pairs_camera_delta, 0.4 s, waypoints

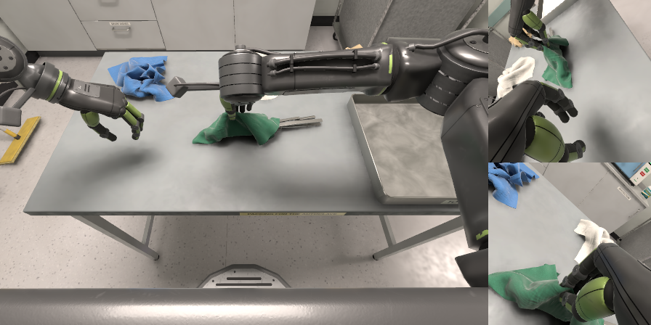R -30 -119 566, -1 48 88, -10 -87 48, 0, tips 14 39 123, 21 49 125, 4 50 124, -12 53 120, -27 48 109. L -272 -64 532, 0 53 85, -97 22 -13, 33, tips 15 -23 124, 24 -71 125, 6 -71 125, -10 -40 66, -22 -40 59. Base. Head 0 58. Camera 1327, -1 -53 -85

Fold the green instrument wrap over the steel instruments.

R: position x=-9 y=+0 z=+0 rotation rx=-0.1 ry=+0.0 rz=-0.5 thumb thumb_x=+5 thumb_y=+30 thumb_z=-15 index index_x=-3 index_y=-20 index_z=-10 middle middle_x=+1 middle_y=-9 middle_z=-4 ring ring_x=+0 ring_y=+0 ring_z=+0 little little_x=+0 little_y=+0 little_z=+0 | L: position x=-8 y=+1 z=+3 rotation rx=-0.1 ry=+0.9 rz=-0.2 grip=+1 thumb thumb_x=+0 thumb_y=+1 thumb_z=+0 index index_x=+0 index_y=+0 index_z=+0 middle middle_x=+0 middle_y=+1 middle_z=+0 ring ring_x=+0 ring_y=-1 ring_z=-1 little little_x=+0 little_y=+0 little_z=-1 | base forward=+2 left=+74 turn_left=-0.2
